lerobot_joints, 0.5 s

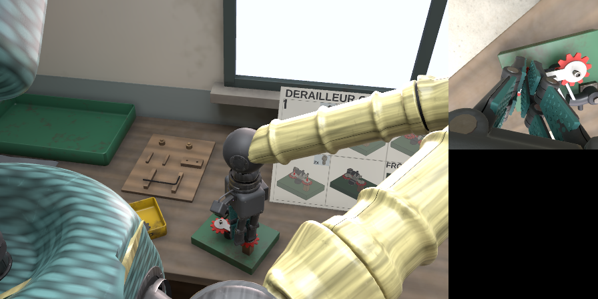R joints 115 47 47 132 -93 -61 135, 530 -179 96, 0 0 -100, 83 56 0, 6. Torso joints 662. Camera -182 -251 897, 77 12 -62, 15 -99 -1
{"j1.pos": 114.7, "j2.pos": 47.0, "j3.pos": 46.9, "j4.pos": 132.2, "j5.pos": -93.5, "j6.pos": -60.9, "j7.pos": 135.5, "grip.pos": 6, "t1.pos": 662.2}

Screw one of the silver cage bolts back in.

{"j1.pos": 115.2, "j2.pos": 47.1, "j3.pos": 46.4, "j4.pos": 132.6, "j5.pos": -93.5, "j6.pos": -60.7, "j7.pos": 125.8, "grip.pos": 19, "t1.pos": 661.7}
